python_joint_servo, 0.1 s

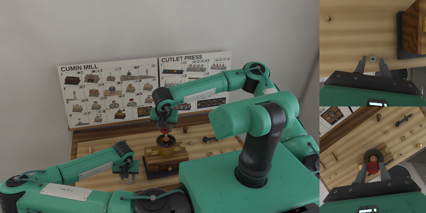R joints 113 3 -98 97 -85 90 118, 526 84 255, 30 -15 -94, -44 -90 0, 39. L joints 85 65 -101 129 -113 70 50, 479 273 49, 24 -8 -97, -30 -95 0, 40. Torso joints 646. Camera -290 343 932, 80 -23 -55, -27 -96 0
right.servo_j([1.979, 0.061, -1.716, 1.690, -1.489, 1.571, 2.051])
right.gripper.move(0.039)
left.servo_j([1.482, 1.140, -1.762, 2.246, -1.971, 1.217, 0.875])
left.gripper.move(0.040)
torso.move(0.646)

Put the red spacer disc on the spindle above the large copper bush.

right.servo_j([1.967, 0.059, -1.724, 1.697, -1.503, 1.559, 2.060])
right.gripper.move(0.000)
left.servo_j([1.482, 1.140, -1.762, 2.247, -1.971, 1.217, 0.875])
